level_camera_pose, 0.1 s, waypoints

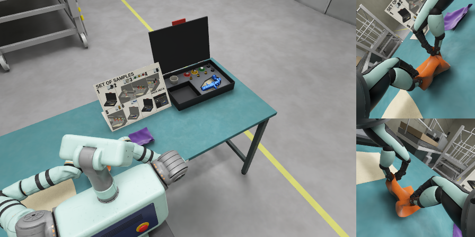R -374 1073 664, -27 94 -21, -77 -8 64, 0, tips 11 38 104, 15 45 106, 3 44 105. L -443 1075 617, 3 100 -1, 26 -2 -97, 0, tips 15 -37 102, 18 -49 105, 4 -46 104. Base. Camera 1180, 0 75 66, 100 0 0
R406768416473594479423492564000t500500500i500500500m500500500 L389769404503600499526498403000t500500500i500500500m500500500 B500500500

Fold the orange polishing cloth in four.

R405771416471594482429492570000t504516493i501485494m501494497 L387771405503600499517498401000t500488495i499513495m500502498
